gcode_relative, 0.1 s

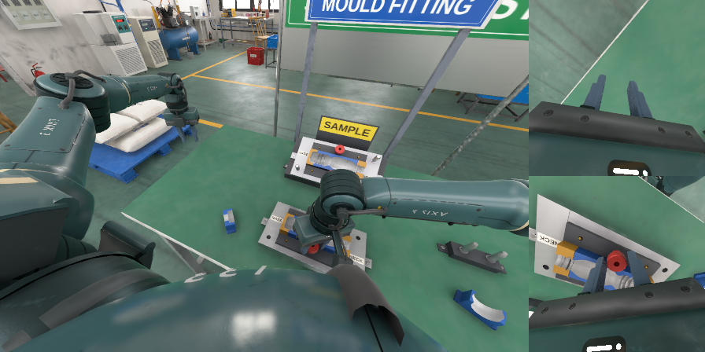R 315 -3 67, 0 2 -100, -63 78 2, 36. L 536 554 92, 1 1 -100, 50 -87 0, 37. Base. Head 24 46. Camera 103 33 497, 64 28 -72, 40 -91 0

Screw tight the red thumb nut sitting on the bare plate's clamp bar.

T1 G91 G1 X0.4 Y0.4 Z0.0 A0.0 B0.0 C12.6 S36.0
